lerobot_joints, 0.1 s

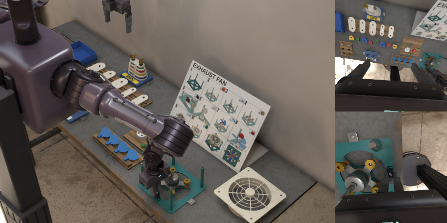R joints 56 76 -112 115 -39 -27 32, 251 -323 40, 0 1 -100, -100 9 0, 12. L joints 136 20 -124 90 -75 42 153, 510 114 467, 0 0 -100, 0 -100 0, 110. Torso joints 924. Base. Camera -576 -1173 1452, 55 52 -65, 68 -73 -1
{"right_j1.pos": 56.2, "right_j2.pos": 76.5, "right_j3.pos": -112.1, "right_j4.pos": 115.2, "right_j5.pos": -39.4, "right_j6.pos": -27.4, "right_j7.pos": 32.4, "right_grip.pos": 11, "left_j1.pos": 135.8, "left_j2.pos": 19.7, "left_j3.pos": -123.7, "left_j4.pos": 90.4, "left_j5.pos": -75.0, "left_j6.pos": 42.2, "left_j7.pos": 153.3, "left_grip.pos": 100, "t1.pos": 924.1, "forward.pos": 0.0, "left.pos": 0.0, "turn_left.pos": 0.0}

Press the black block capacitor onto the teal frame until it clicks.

{"right_j1.pos": 56.3, "right_j2.pos": 76.4, "right_j3.pos": -112.0, "right_j4.pos": 115.2, "right_j5.pos": -39.6, "right_j6.pos": -27.4, "right_j7.pos": 32.6, "right_grip.pos": 0, "left_j1.pos": 135.7, "left_j2.pos": 19.7, "left_j3.pos": -123.7, "left_j4.pos": 90.3, "left_j5.pos": -75.0, "left_j6.pos": 42.2, "left_j7.pos": 153.2, "left_grip.pos": 100, "t1.pos": 924.0, "forward.pos": -0.1, "left.pos": -0.1, "turn_left.pos": 0.0}
